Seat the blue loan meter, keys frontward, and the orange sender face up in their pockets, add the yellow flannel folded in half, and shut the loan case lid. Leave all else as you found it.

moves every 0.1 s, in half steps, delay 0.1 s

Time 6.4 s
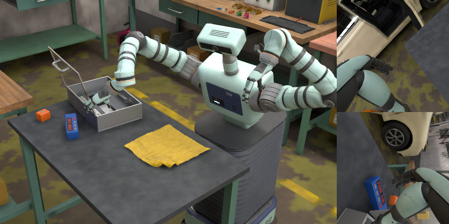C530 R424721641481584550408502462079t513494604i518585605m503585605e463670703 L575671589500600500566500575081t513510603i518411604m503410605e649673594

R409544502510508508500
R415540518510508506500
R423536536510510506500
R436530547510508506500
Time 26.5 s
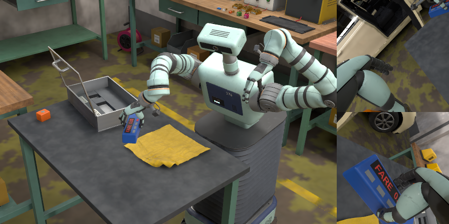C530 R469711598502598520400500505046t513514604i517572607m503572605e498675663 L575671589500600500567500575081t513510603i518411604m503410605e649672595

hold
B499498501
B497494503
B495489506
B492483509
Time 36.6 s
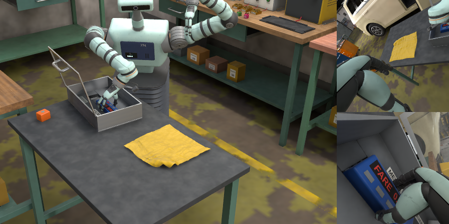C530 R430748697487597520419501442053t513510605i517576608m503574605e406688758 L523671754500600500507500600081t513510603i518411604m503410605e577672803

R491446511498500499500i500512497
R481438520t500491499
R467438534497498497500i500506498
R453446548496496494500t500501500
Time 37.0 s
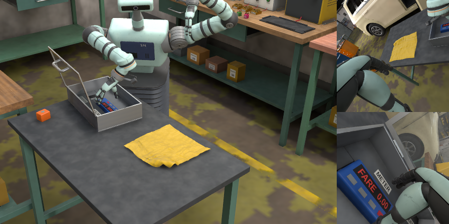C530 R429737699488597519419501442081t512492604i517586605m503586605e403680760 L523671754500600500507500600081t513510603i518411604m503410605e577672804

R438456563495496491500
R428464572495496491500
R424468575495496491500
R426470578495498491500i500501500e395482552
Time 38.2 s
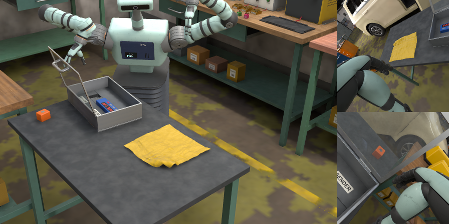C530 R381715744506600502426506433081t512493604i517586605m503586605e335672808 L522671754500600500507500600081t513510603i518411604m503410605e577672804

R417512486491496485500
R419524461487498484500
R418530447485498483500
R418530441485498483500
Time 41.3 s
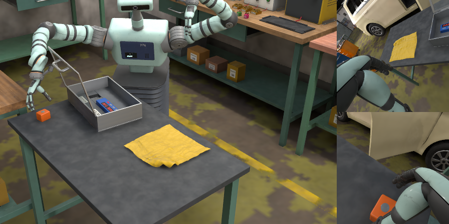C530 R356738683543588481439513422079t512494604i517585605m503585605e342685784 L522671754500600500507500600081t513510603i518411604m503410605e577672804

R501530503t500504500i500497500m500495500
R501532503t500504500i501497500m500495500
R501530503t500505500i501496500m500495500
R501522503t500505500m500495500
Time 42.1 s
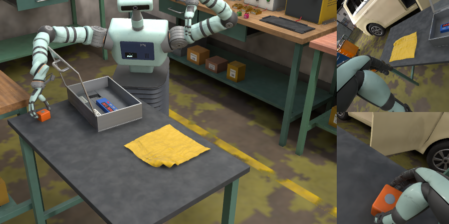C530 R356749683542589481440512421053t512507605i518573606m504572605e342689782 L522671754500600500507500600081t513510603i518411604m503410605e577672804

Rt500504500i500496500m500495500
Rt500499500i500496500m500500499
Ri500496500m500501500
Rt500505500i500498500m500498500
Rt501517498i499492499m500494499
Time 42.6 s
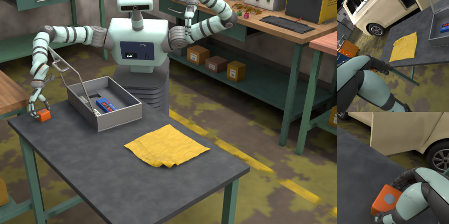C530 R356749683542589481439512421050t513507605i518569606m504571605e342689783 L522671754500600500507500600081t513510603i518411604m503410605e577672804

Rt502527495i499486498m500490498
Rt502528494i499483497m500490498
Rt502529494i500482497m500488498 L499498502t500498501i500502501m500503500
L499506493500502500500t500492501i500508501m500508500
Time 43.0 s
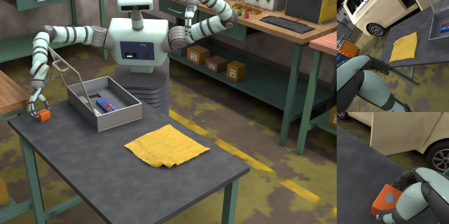C530 R356749683542589481439512421046t513510604i517569605m503569605e342689783 L522671754500600500507500600081t513510603i518411604m503411605e577672804

R501492503i500482497 L499516482500504500500t500489501i500511501m500512500
R501480503 L497530464500506500500t500488500i500512500m500512500
R499466504 L495542448498508499500t500488500i500511500m500512500
R492456514498500499500 L494554435497512501500t500496500i500502500m500502500
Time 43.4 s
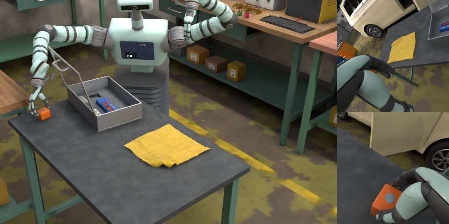C530 R356746683542588481439512421046t513510605i518568605m503569605e342689783 L521677747500600500510500599061t513498604i518424605m504423605e577674803

R485450526 L493562426499514502500t500484500i500510500m500506500
R471450544496502499500 L493566422500514500500t500497500i500503500m500503500
R458454561495502496500 L491566421497514501500t500488499i500506500m500505500
R447458573495500496500 L488566422497514501500t500504500i500499500m500501500
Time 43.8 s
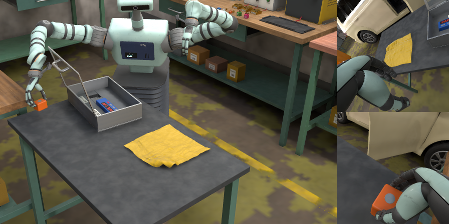C530 R351737690543588478439511422046t513510605i518568605m503569605e338685790 L520691730500600501521499598044t513488605i518432606m504430605e577677798

R441460582495500496500 L491566421497514501500t500504500
R440460586496502494500 L491568421497514501500
R444462585496502494500 L494568420497514501500
R459460580496502499500 L494566420497514501500
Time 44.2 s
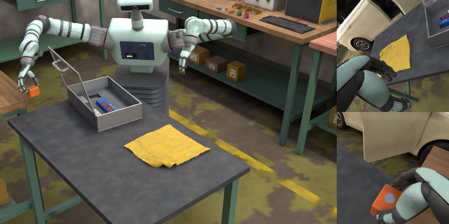C530 R338728707546585474438510422046t513510605i518568605m503569605e328685810 L517707712500600500531500595047t513490605i518431606m504430605e574680789

R478456575499504502500 L492568419498514499500
R508452566505506504500 L494568420498512499500
R537448558508508507500 L494568420496512500500
R562444551508510512500 L494568420496514500500
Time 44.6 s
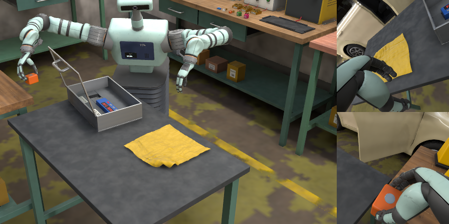C530 R337718724542586473434509425046t513510605i518568605m503569605e325688828 L515724692500600500542500591048t513491605i518431606m504430605e567688774

R578442547511512515500 L493566422497514501500
R586440543513512516500 L492560428497512501500
R589440542512512513500 L494552439497510501500
R588442544512512513500 L496536457498508499500
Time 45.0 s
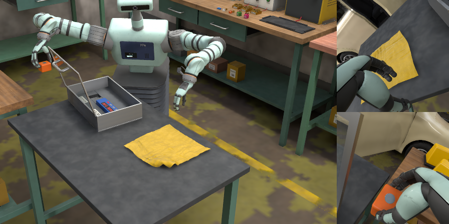C530 R355706734530593476426506433046t513510605i518568605m503569605e326685825 L514738675499600499551501586048t513491605i518431606m504430605e557697762

R589444542512512513500e524452445 L496520473
R586460533509512510500e531448445 L498508488
R584480521506510507500 L501500498
R582508505502506501500
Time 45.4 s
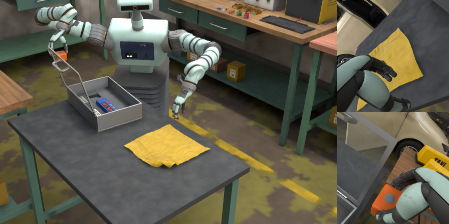C530 R371698740521596480421504439046t513510605i518568605m503569605e329678817 L513741671500600499552501585048t513491605i518431606m504430605e554699759

R579534491498504495500
R575554481496504490500
R572562475493504486500
R573566473491502485500
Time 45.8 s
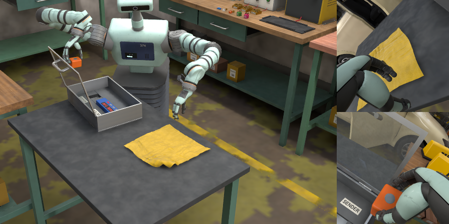C530 R388708737524594477418506442046t513510605i518568605m503569605e335673806 L513741671500600499552501585048t513491605i518431606m504430605e554700759

R571568473491502485500
R564568476492502488500
R552566482493502491500 L499496504500502500500
R535564488495502491500 L499496504
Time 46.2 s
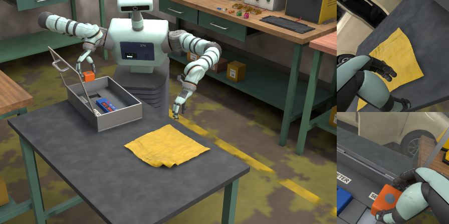C530 R405725730532590470418511444046t513510605i518568605m503569605e343676789 L513741671500600499553501585048t513491605i518431606m504430605e554700759

R520558493496500494500
R510548497
R504538501
R500524504
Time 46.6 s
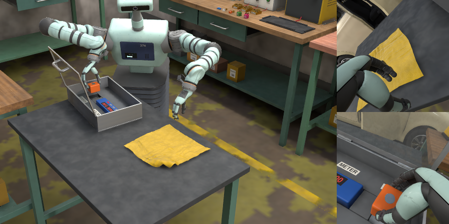C530 R408736729534589469418512444046t513510605i518568605m503569605e345680784 L513741671500600499553501585048t513491605i518431606m504430605e554700759

R499512504
hold
R499498502
hold
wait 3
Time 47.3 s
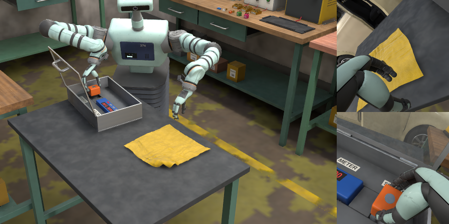C530 R408739729534589469418512444046t513510605i518568605m503569605e345682783 L513741671500600499553501585048t513491605i518431606m504430605e554700759

L500494506
hold
L500494504
hold
hold
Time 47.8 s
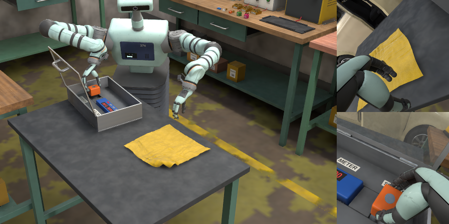C530 R408739729534589469418512444046t513510605i518568605m503569605e345681783 L513741672500600499553501585048t513491605i518431606m504430605e554700760

hold
R499500502
R499506502502498501500t501528494
R501508503
R501506503501498503500
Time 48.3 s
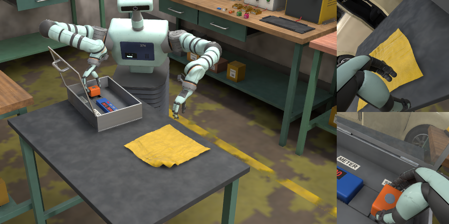C530 R408740729534589470419512443046t512510605i518568605m503569605e345682783 L513741672500600499553501585048t513491605i518431606m504430605e554699760

R499506502
R499508502
R501508503
R500508504
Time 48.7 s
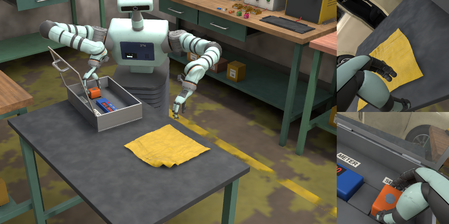C530 R408743729533589470419511443046t512510605i518568605m503569605e345683782 L513741672500600499553501585048t513491605i518431606m504430605e554699760

R499508504
R499506502
R499506502
R499508502
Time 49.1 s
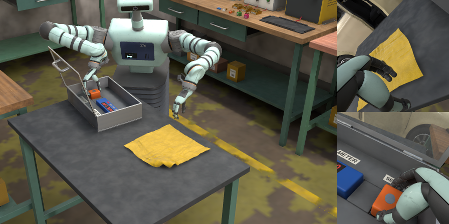C530 R408745729533589470419511443046t512510605i518568605m503569605e345684781 L513741672500600499553501585048t513491605i518431606m504430605e554699760

R501508503
R501508503
R499508502
R499508504
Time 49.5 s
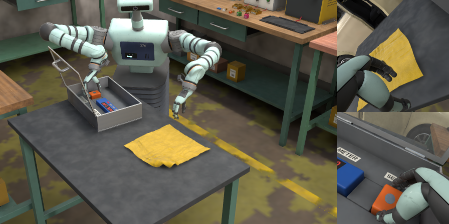C530 R408747729533589470419511443046t512510605i518568605m504569605e345685780 L513741672500600499553501585048t513491605i518431606m504430605e554699760

R499496502
hold
Rt503529493
hold
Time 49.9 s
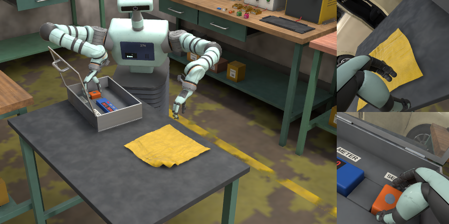C530 R408747729533590470419511443046t512510605i518568605m503569605e346685780 L513741671499600499553501585048t513491605i518431606m504430605e554700759

hold
hold
R497500501t502523496i499486498m500491499
Rt500509499i500495499m500497499
Rt499500500i500501500m500501500
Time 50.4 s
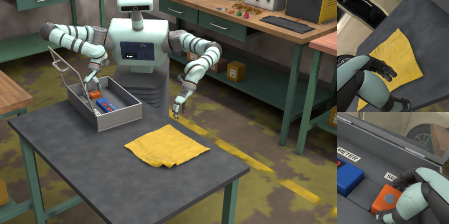C530 R408747729533589470419511443046t513509605i518568605m504568605e345685780 L513741672499600499553501585048t513491605i518431606m504430605e554699760

R499500502t500499500m500502500
R499496502t500499500i500502500m500503500
R499490502t500499500i500503500m500504501
R499476502t500496500i500505500m500507501
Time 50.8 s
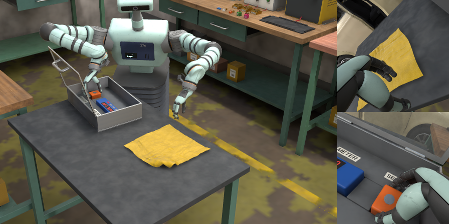C530 R408747729533590470419511443051t512506605i518570605m504570605e345685780 L513741672499600499553501585048t513491605i518431606m504430605e554700760

R499460502t500491500i500510500m500511500
R505442498m500508500
R512426492t500495500m500504500
R523420481t500499500
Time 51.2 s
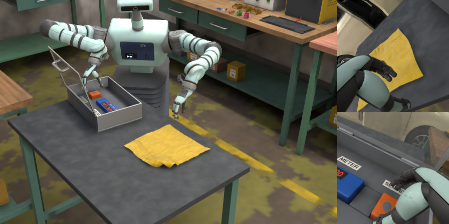C530 R408737728533589470419511443069t512498605i518579605m504580605e345682782 L513741672500600499553501585048t513491605i518431606m504430605e554699760

R534420470
R535430467
R534444470
R523460479
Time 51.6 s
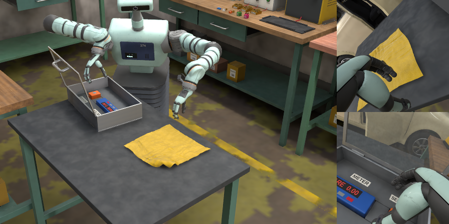C530 R415721722533590471419511443069t512498605i518580605m504580606e352674780 L513741672500600499553501585048t513491605i518431606m504430605e554700760

R513476488
R506488496
R502494501
hold
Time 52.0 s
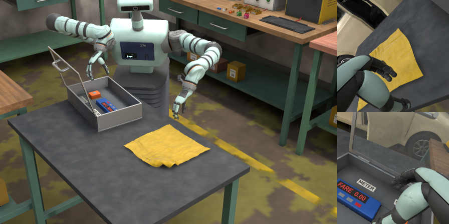C530 R418717719533589470419511443069t512498605i518580605m504580606e356672778 L513741672499600499553501585048t513491605i518431606m504430605e554699760

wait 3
R497498501
hold
R497498501
hold
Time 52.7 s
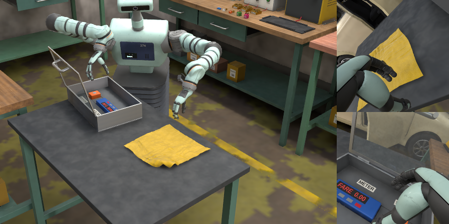C530 R418717719533589470419511443069t512498605i518580605m504580606e356672778 L513741672499600499553501585048t513491605i518431606m504430605e554699760

hold
hold
B501502499
B506509495
B512518489
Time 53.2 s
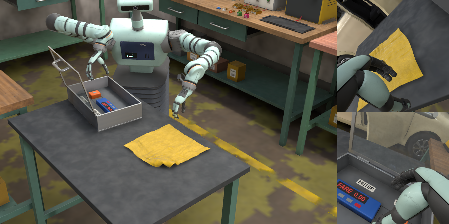C530 R418717719534589470419511443069t512498605i518580605m504580606e356672778 L513740671500600499553501585048t513491605i518431606m504430605e554699759

B519527484
R508500497 B524535479
B529542475
B533547472
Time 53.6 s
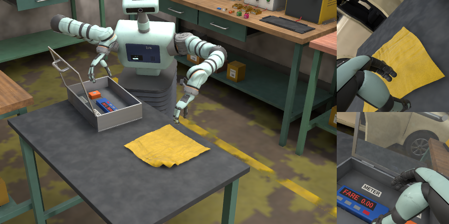C530 R424718709531589468415511448069t512498605i518580605m504580606e366672773 L516741656500600499559501581048t513491605i518431606m504430605e562700740

B535551470
B536552469
B537552469
B536551470
